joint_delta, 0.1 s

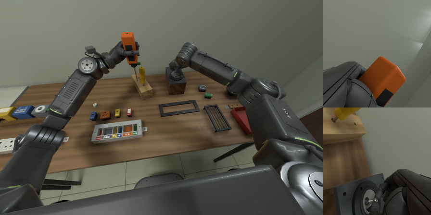R joints 74 37 -69 90 45 -72 17, 650 -180 133, 17 -33 -93, 89 45 0, 1, tips 14 28 90, 15 47 92, 6 37 61, -8 34 55, -17 33 49. L joints 54 31 -42 89 125 -28 22, 595 15 318, -20 -98 6, -96 18 -21, 26, tips 20 -3 104, 17 -44 99, 4 -38 92, -9 -37 91, -24 -43 90. Torso joints 660. Base. Camera 129 -10 522, 59 -9 -80, -15 -99 0

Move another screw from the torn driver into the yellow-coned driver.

R519591492549527486525499t500501500i500499499m500500501r500500500l500500500 L502502498501499500502485t493493501i500515492m502510490r502511490l507509495 B500500500
